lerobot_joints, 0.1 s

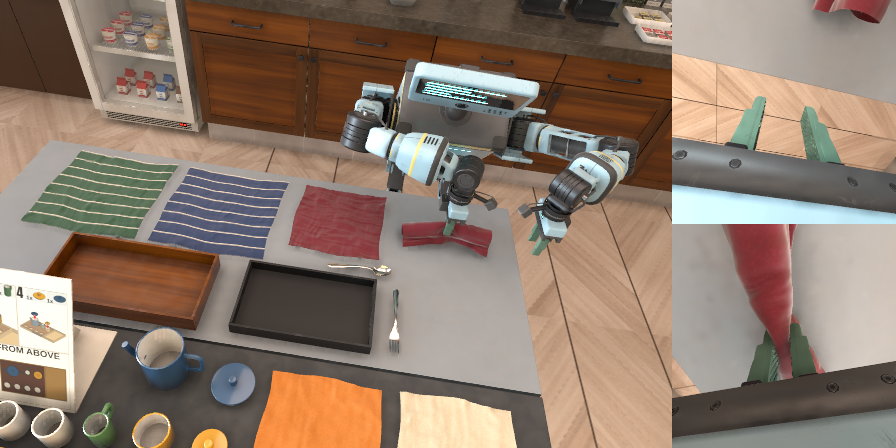R joints 155 10 -98 86 -67 88 -16, 535 6 60, 0 0 -100, 100 0 0, 14. L joints 161 37 -103 85 113 -98 -43, 591 229 106, -1 1 -100, -100 0 1, 40. Torso joints 161. Base. Camera 1478 -282 1010, -69 -2 -73, -12 99 9
{"right_j1.pos": 155.4, "right_j2.pos": 10.2, "right_j3.pos": -98.0, "right_j4.pos": 85.5, "right_j5.pos": -66.5, "right_j6.pos": 88.4, "right_j7.pos": -16.4, "right_grip.pos": 13, "left_j1.pos": 161.0, "left_j2.pos": 37.0, "left_j3.pos": -103.5, "left_j4.pos": 84.8, "left_j5.pos": 113.0, "left_j6.pos": -97.5, "left_j7.pos": -43.4, "left_grip.pos": 36, "t1.pos": 161.4, "forward.pos": 0.0, "left.pos": 0.0, "turn_left.pos": 0.0}

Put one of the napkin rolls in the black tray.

{"right_j1.pos": 155.8, "right_j2.pos": 10.4, "right_j3.pos": -96.9, "right_j4.pos": 84.1, "right_j5.pos": -66.1, "right_j6.pos": 90.3, "right_j7.pos": -17.5, "right_grip.pos": 7, "left_j1.pos": 161.0, "left_j2.pos": 37.0, "left_j3.pos": -103.5, "left_j4.pos": 84.8, "left_j5.pos": 113.0, "left_j6.pos": -97.5, "left_j7.pos": -43.4, "left_grip.pos": 36, "t1.pos": 161.7, "forward.pos": 0.1, "left.pos": 0.0, "turn_left.pos": 0.0}
